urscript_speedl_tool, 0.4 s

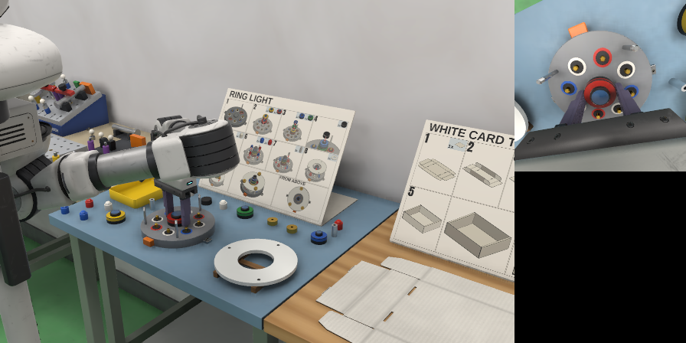R -207 630 1232, 0 100 0, -72 0 70, 53. Base. Camera 668, -1 38 92, 100 2 0

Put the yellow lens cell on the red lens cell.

speedl(in_tool([0.000, 0.000, 0.000, 0.00, 0.00, 0.00]), a=5)
rq_move(97)
set_base([0.000, 0.000, 0.000])
